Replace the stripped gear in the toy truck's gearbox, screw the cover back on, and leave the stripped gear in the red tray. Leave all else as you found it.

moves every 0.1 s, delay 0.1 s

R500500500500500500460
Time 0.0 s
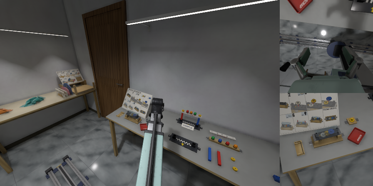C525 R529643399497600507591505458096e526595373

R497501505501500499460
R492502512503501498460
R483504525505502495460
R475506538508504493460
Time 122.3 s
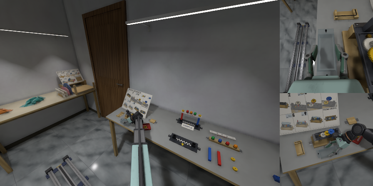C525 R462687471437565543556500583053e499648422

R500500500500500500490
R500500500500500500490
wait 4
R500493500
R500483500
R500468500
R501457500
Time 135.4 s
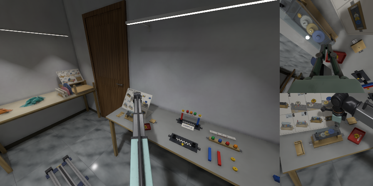C525 R495669481500600500596500528005e496615456

R500499500500500500500
R500499500500496500510
R500499500500477500507
R500499500500455500500
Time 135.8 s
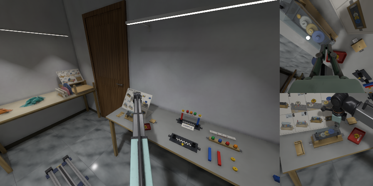C525 R495669481500600500595500531007e496615456

R500500499500440500500
R500501500500434500500
R500501500500433500500
R500500500499432500500
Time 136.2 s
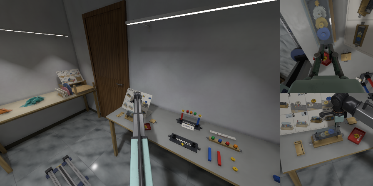C525 R495669481500600500561500579013e496615456

R500500500499432500500
R500500500500433500500
R500500500500433500500
R500500500500433500500
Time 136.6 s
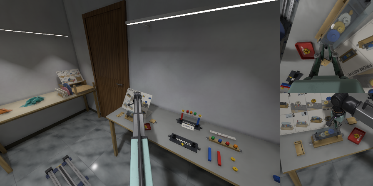C525 R495669481500600500482500598013e496615457

R500500500500432500500
R500500500500432500500
R500500500500432500500
R500500500500433500500
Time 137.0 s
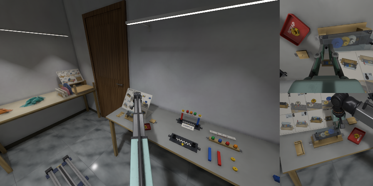C525 R495669481500600500410500544013e496615456

R500500500500433500500
R500500500500433500500
R500500500500432500500
R500500500500432500500
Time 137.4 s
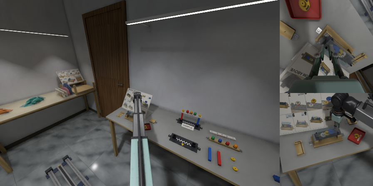C525 R495669481500600500407500464013e496615456

R500500500500433500500
R500500500500433500500
R500500500500433500500
R500500500500432500500
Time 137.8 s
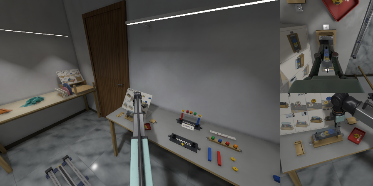C525 R495669481500600500454500411013e496615457

R500500500500432500500
R500500500500432500500
R500500500501433500500
R500500500501433500500
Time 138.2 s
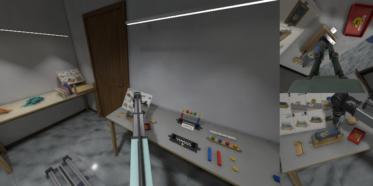C525 R495669481500600500534500406013e496615457

R500500500500433500500
R500500500500436500500
R500500500500455500500
R500500500500481500487
